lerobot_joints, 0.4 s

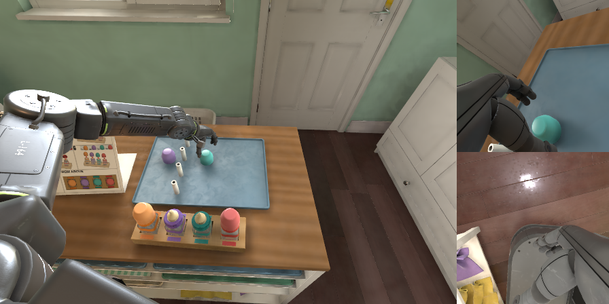R joints 0 27 -72 35 -28 11 -127, 181 -242 505, 47 68 -56, -40 -40 -83, 81, tips 13 -10 103, 18 89 104, 3 90 105, -11 90 102, -24 88 86. L joints 81 52 -113 80 68 -26 33, 596 304 886, -2 -1 -100, -97 23 2, 65, tips 13 0 104, 20 -78 105, 6 -78 106, -8 -34 55, -18 -33 49. Torso joints 800. Base. Head 22 48. Camera 126 30 1468, 62 25 -74, 38 -93 0
{"right_j1.pos": 0.2, "right_j2.pos": 26.9, "right_j3.pos": -71.9, "right_j4.pos": 35.4, "right_j5.pos": -28.3, "right_j6.pos": 11.1, "right_j7.pos": -127.4, "right_grip.pos": 100, "right_thumb_x.pos": 12.6, "right_thumb_y.pos": -10.4, "right_thumb_z.pos": 103.3, "right_index_x.pos": 17.7, "right_index_y.pos": 89.0, "right_index_z.pos": 104.3, "right_middle_x.pos": 3.3, "right_middle_y.pos": 89.6, "right_middle_z.pos": 105.3, "right_ring_x.pos": -10.5, "right_ring_y.pos": 89.9, "right_ring_z.pos": 102.2, "right_little_x.pos": -23.7, "right_little_y.pos": 87.9, "right_little_z.pos": 85.7, "left_j1.pos": 81.0, "left_j2.pos": 52.3, "left_j3.pos": -113.3, "left_j4.pos": 80.4, "left_j5.pos": 67.8, "left_j6.pos": -25.6, "left_j7.pos": 33.2, "left_grip.pos": 81, "left_thumb_x.pos": 12.5, "left_thumb_y.pos": -0.2, "left_thumb_z.pos": 104.5, "left_index_x.pos": 20.0, "left_index_y.pos": -78.1, "left_index_z.pos": 105.2, "left_middle_x.pos": 5.5, "left_middle_y.pos": -77.7, "left_middle_z.pos": 105.6, "left_ring_x.pos": -8.4, "left_ring_y.pos": -34.1, "left_ring_z.pos": 54.7, "left_little_x.pos": -18.1, "left_little_y.pos": -33.0, "left_little_z.pos": 48.8, "t1.pos": 799.7, "forward.pos": 0.0, "left.pos": 0.0, "turn_left.pos": 0.0, "pan.pos": 22.1, "tilt.pos": 48.0}

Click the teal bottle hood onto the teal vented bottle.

{"right_j1.pos": 0.1, "right_j2.pos": 26.9, "right_j3.pos": -71.7, "right_j4.pos": 35.4, "right_j5.pos": -28.3, "right_j6.pos": 11.1, "right_j7.pos": -127.7, "right_grip.pos": 100, "right_thumb_x.pos": 12.5, "right_thumb_y.pos": -10.3, "right_thumb_z.pos": 103.3, "right_index_x.pos": 17.8, "right_index_y.pos": 89.0, "right_index_z.pos": 104.3, "right_middle_x.pos": 3.3, "right_middle_y.pos": 89.6, "right_middle_z.pos": 105.3, "right_ring_x.pos": -10.6, "right_ring_y.pos": 89.9, "right_ring_z.pos": 102.2, "right_little_x.pos": -23.7, "right_little_y.pos": 87.8, "right_little_z.pos": 85.8, "left_j1.pos": 73.5, "left_j2.pos": 44.3, "left_j3.pos": -110.4, "left_j4.pos": 63.4, "left_j5.pos": 63.5, "left_j6.pos": -23.9, "left_j7.pos": 44.0, "left_grip.pos": 81, "left_thumb_x.pos": 12.6, "left_thumb_y.pos": 0.6, "left_thumb_z.pos": 104.5, "left_index_x.pos": 20.0, "left_index_y.pos": -78.6, "left_index_z.pos": 105.1, "left_middle_x.pos": 5.5, "left_middle_y.pos": -78.7, "left_middle_z.pos": 105.6, "left_ring_x.pos": -8.4, "left_ring_y.pos": -34.1, "left_ring_z.pos": 54.9, "left_little_x.pos": -17.8, "left_little_y.pos": -33.0, "left_little_z.pos": 50.3, "t1.pos": 799.8, "forward.pos": 0.0, "left.pos": 0.1, "turn_left.pos": 0.0, "pan.pos": 22.2, "tilt.pos": 48.0}
